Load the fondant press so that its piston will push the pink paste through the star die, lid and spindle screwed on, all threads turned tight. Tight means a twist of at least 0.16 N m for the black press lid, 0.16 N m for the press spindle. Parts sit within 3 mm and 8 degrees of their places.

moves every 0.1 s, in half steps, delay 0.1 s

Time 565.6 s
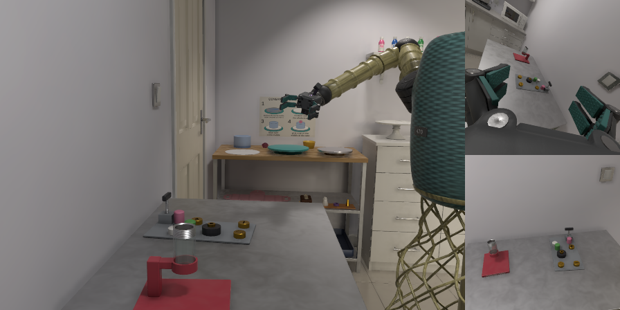C509 R563520651442520421419474553112e699459735

hold
B500500504
B501500516
R499500498 B502500531
R496500495 B503500545
R496500495 B505500557
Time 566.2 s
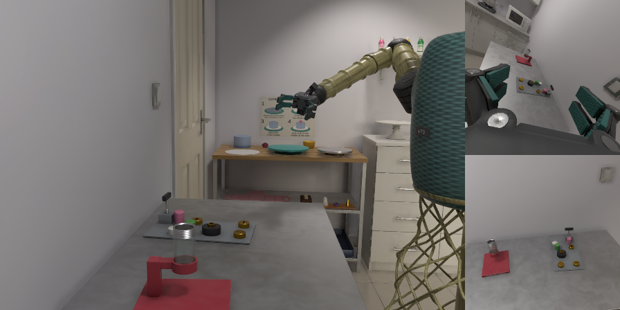C509 R555520640449520417415474546112e683459735

R498500494 B505500565
B505500570
B505500571
B505500568
B505500562
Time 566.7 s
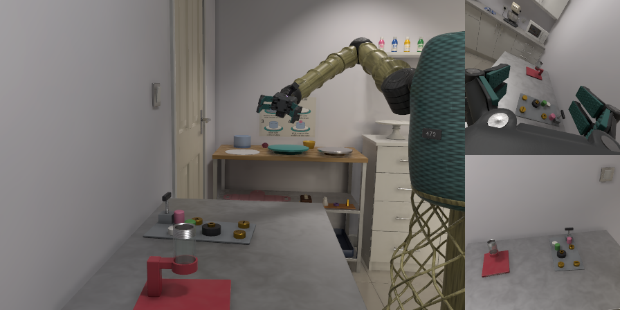C509 R538520602471520406406474523112e637459727

B504500553
B503500539
R504498502 B502500524
R504498505 B501500510
hold
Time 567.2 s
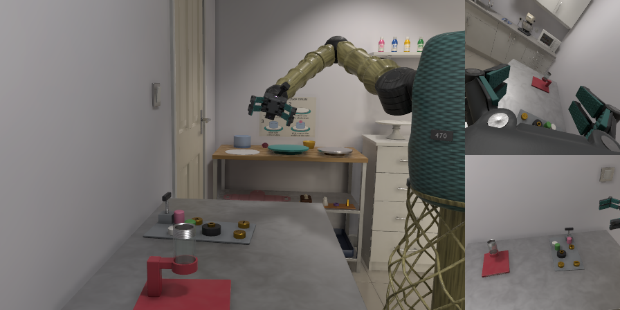C509 R533520581484520403404474511112e616459718

hold
hold
R499500498 B500500500
R493506498500504497500
R485516497503510495494
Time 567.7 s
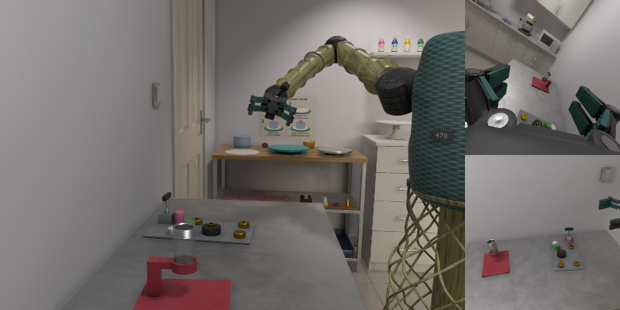C509 R532520582483521404404475512112e615459718

R471530495505520491500
R458540492506528488490
R451546493506530485500
R447548493506532485495
R447550493508534484500
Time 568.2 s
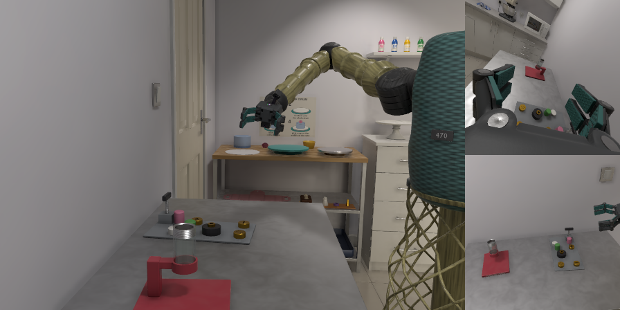C509 R519533580461529413408486536096e608469719

R448550492508534484496
R448550492508534484500
R447548491508536484495
R447548493508536484500e449576494
R447548493508534484496e441560483
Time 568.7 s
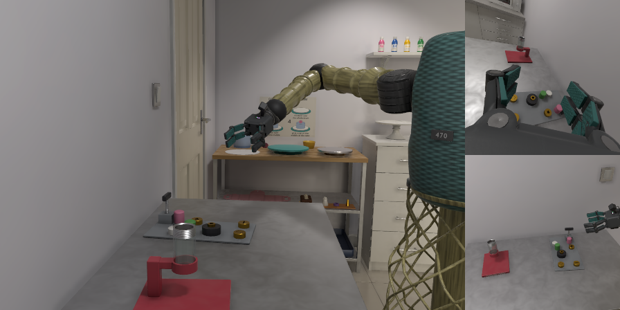C509 R505546579442541430422497563084e597491720

R448550492509534485500e433548476
R447550491509534485496
R440556491506532485500
R433566492506532485495
R433566492508532484500
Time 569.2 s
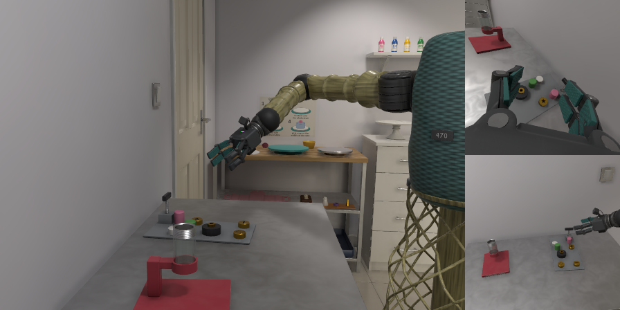C509 R488563577431555452444502583073e577501712

R437564491509532485496
R445560492509534485500
R454556493508534484495
R464550495508534484500
R469544496506534485495
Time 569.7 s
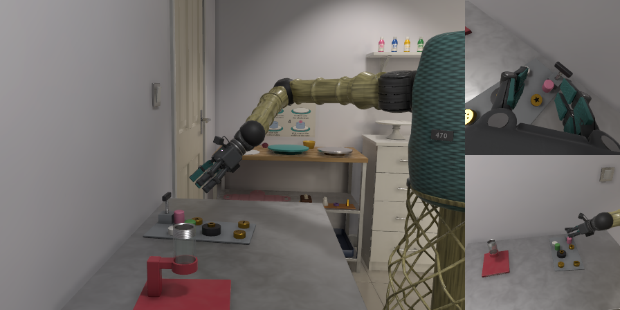C509 R476577576430566475469503595063e556505698

R478538497506534485500
R486534498509532485500
R492524499507526487500
R497514500504518492500
R502504499502510496500
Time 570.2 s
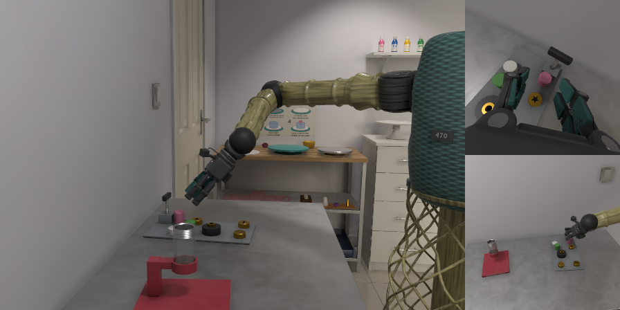C509 R472586576434575496494501600058e545508687

hold
R502498499
hold
R502500499501500502488
R503506498
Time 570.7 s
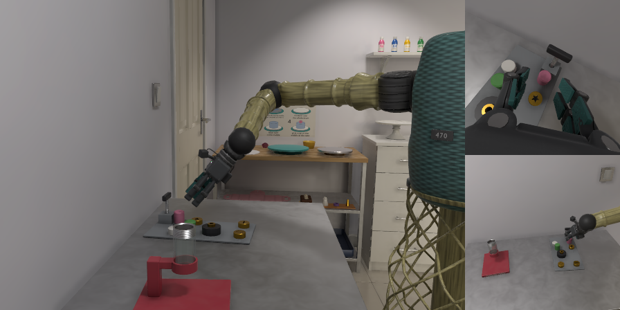C509 R472586576435576497496500600058e544508686

R503516498
R503528498
R502540499
R502546499
R502542499e494514492
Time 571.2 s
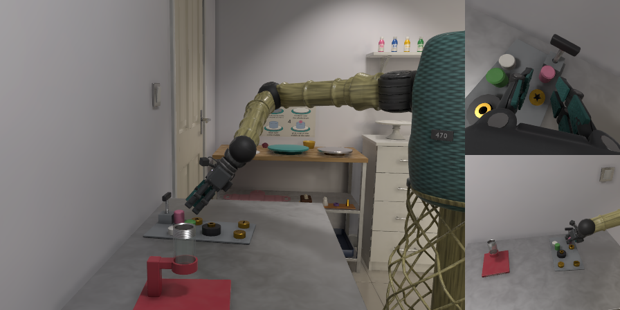C509 R473594575434576498496500600046e542509684

R502532499e498514497
R503520500
R502508499
hold
hold
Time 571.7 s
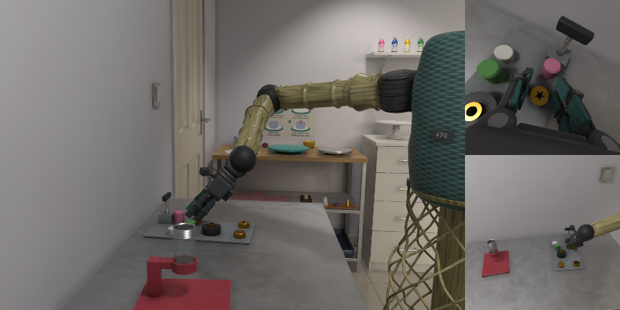C509 R473600575434575498496500600046e541512683

R500500500500500500485
hold
hold
R502498499
hold
R502498499500500500494
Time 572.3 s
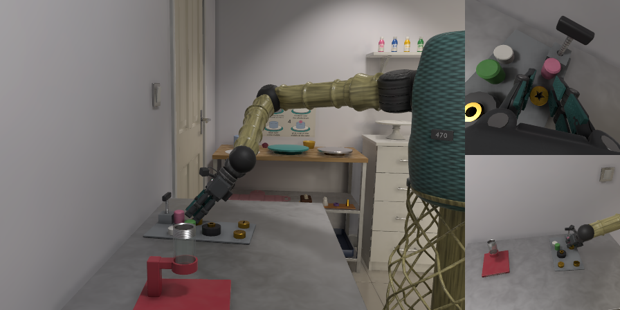C509 R473600575435576498496500600035e541512683

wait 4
R502496499
hold
hold
hold
R503490500
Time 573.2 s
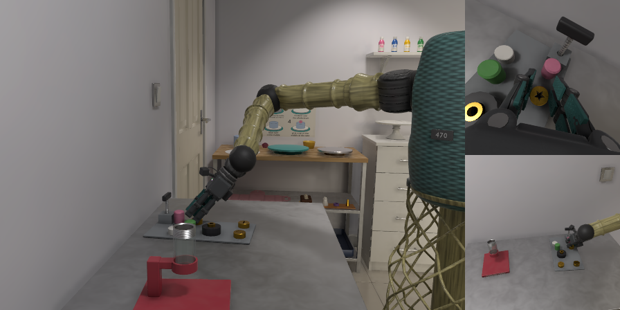C509 R473599575435576498496500600035e541511683

R502476499500498500500
R503458490500492500500
R504444476500488500500
R506436449500484500500
R507438428500482500500
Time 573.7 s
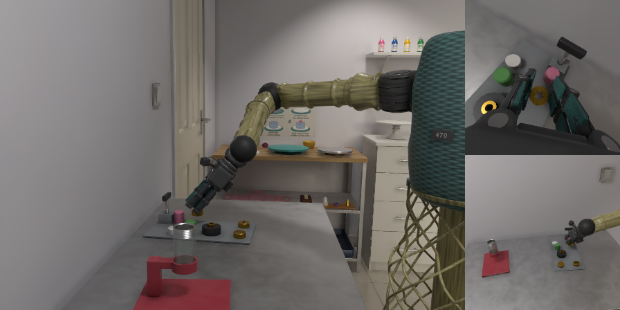C509 R474586568435576491486500599035e542509684

R509446414500484500500
R511454407500486500500
R511462403500488500500
R511464400500490500500e453504433
R511468400501488502500e455508429
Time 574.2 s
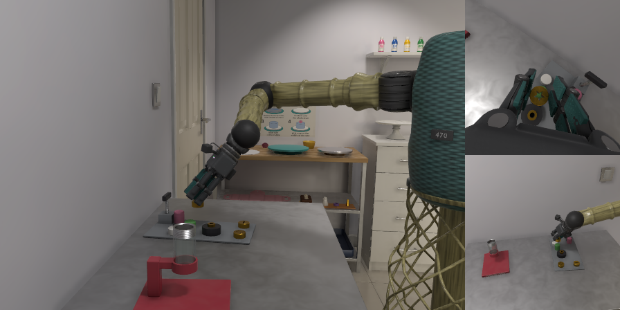C509 R476576545437576484475500597035e531509669

R512472402500486500500
R511470400498486501500
R512468399498486501500
R512472399500486500500
R512472402500486500500e468500423
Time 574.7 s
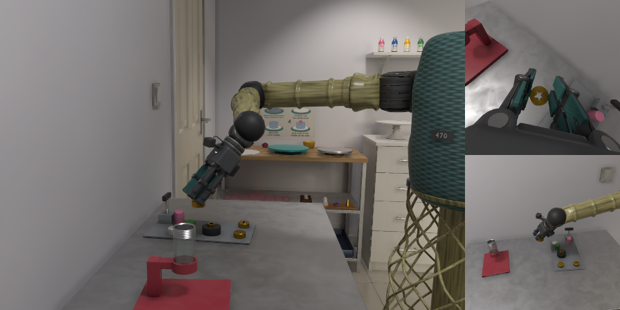C509 R478569517439576476463500593035e520508649

R511470400500486500500
R512472402500486500500
R512470402498486501500
R512472402498488501500
R512470402498490501500e481492414
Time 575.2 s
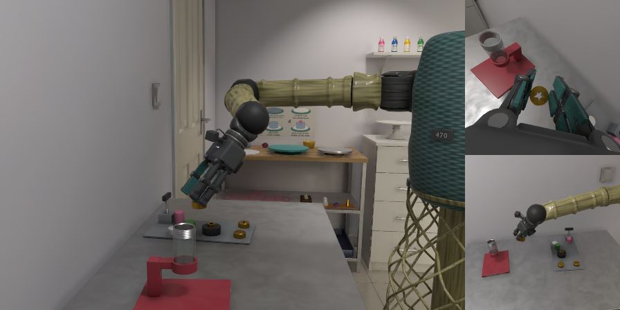C509 R481562490443576468452500587035e513506627

R512472402500490500500e484496411
R512476402500488500500e488494416
R513476403498488501500e490490416
R512482415498488501500e495494428
R510490431500486500500e497498444
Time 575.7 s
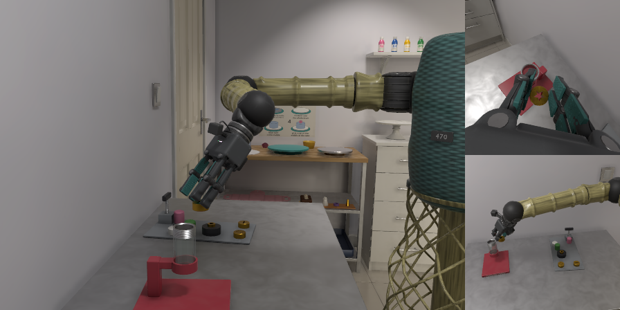C509 R484555462447576462442500581035e509504604

R506498455500486500500
R503508478498488501500
R501504492
hold
hold
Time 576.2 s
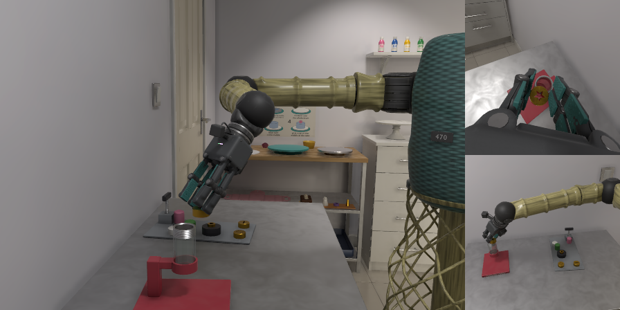C509 R484556457449575458436500577035e509504600

hold
hold
hold
R501500502
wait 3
R491500495
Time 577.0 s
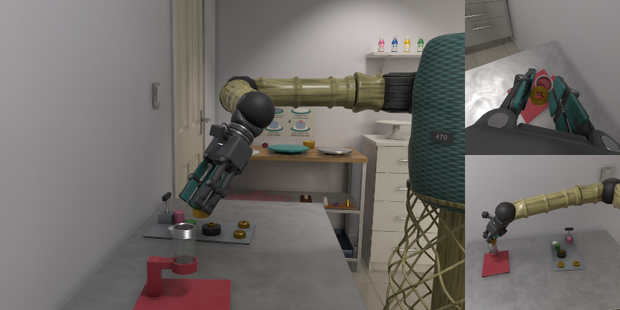C509 R484556458449575458437500577035e509504600

R480502490502500499500
R468508485
R462512481
R472518487
R488522494
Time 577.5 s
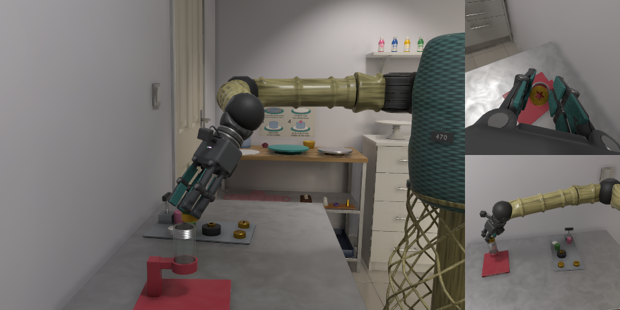C509 R476560454450576459437500577035e509505596

R499520498
R502516499500500500519
hold
hold
hold
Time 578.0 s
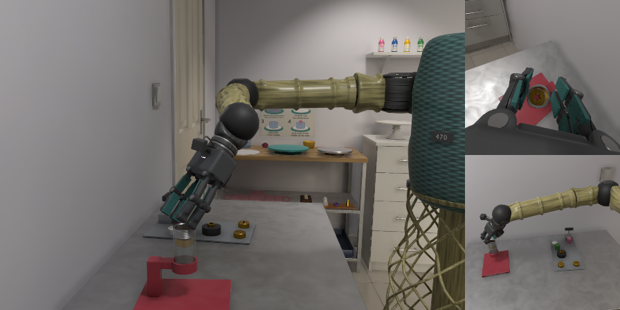C509 R476563454450576459437500577055e509507596

hold
hold
R500490500
R501480504500502500500
R498476527498514501500
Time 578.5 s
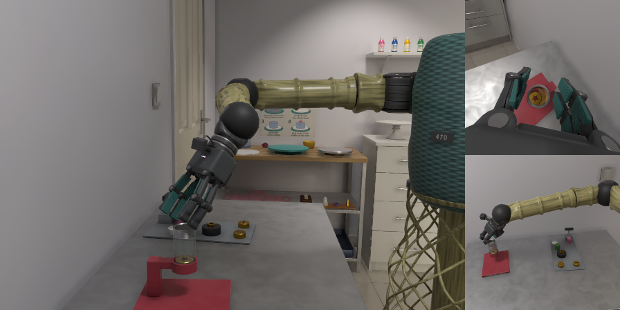C509 R476561454450576459437500578055e509506596

R496480554500524503500
R492494580501524502500
R491506599500522500500
R491516606500518500500
R491520609501516502500
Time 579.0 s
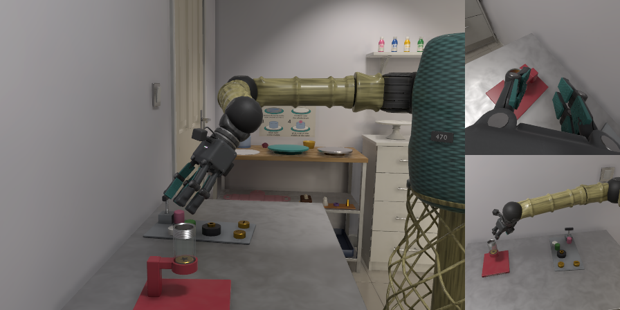C509 R474560476442575470454500589055e510504612

R491522609501516502500
R490522607500518500500
R491524609500520500500e520526581
R491524609500522500500e523530581
R491524606500522500500
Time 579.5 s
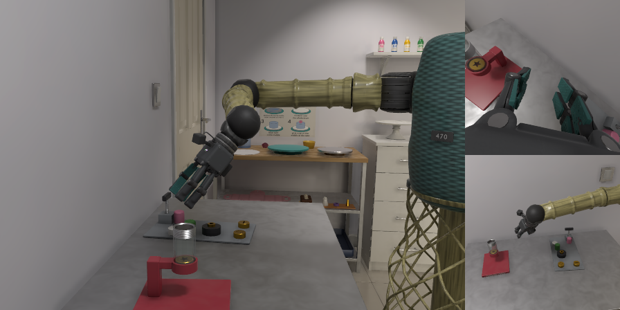C509 R472566506437575480470500595055e515508635

R491522606501520502500
R491522606501520502500
R491522609501522502500
R491522606500522500500
R491522606500520500500
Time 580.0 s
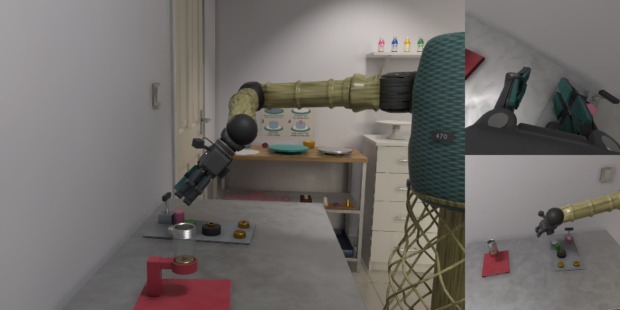C509 R469573535433574493489500599055e523509656

R492524607501516502500e541510572
R491524606501514502500
R491528606500516500500
R492528600500518500500
R495530588500520500500
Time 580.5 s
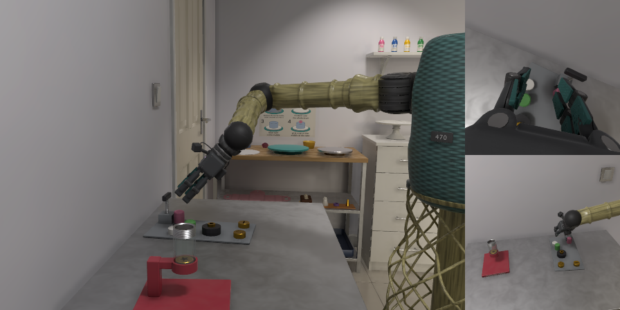C509 R467580565432574503504500600055e535510675

R496530569501520502500
R497526545501518502500
R499520521500516500500
hold
R502502499
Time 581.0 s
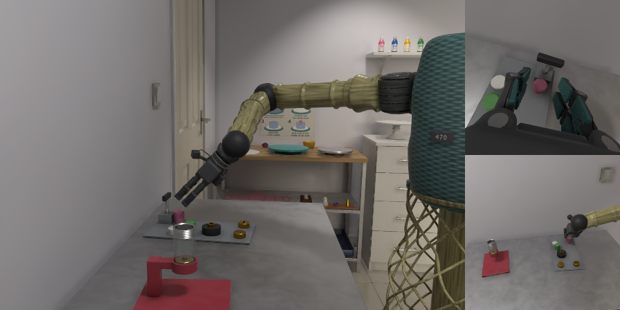C509 R466586576433573513519500598055e537510678

R502498499
hold
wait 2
R500498497
hold
hold
